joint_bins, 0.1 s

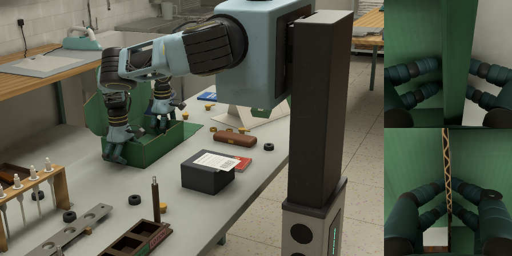R joints 74 40 -104 80 81 -63 -48, 504 -226 19, 1 0 -100, -1 100 0, 0, tips 19 -5 130, 19 8 130, -19 7 128, -19 -5 127. L joints 76 -2 -119 49 -80 63 143, 502 13 2, -6 3 -100, -2 100 3, 22, tips 19 19 109, 19 -19 109, -19 -19 109, -19 19 109. Torso joints 819. Base. Camera -419 1114 662, 48 -80 -36, -86 -50 -4

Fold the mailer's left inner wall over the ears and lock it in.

128 128 128 128 128 128 128 0 128 128 128 128 128 128 128 128 128 128 128 128 128 128 128 127 128 128 127 51 128 128 128 128 128 128 128 128 128 128 128 128 128 128 128 128
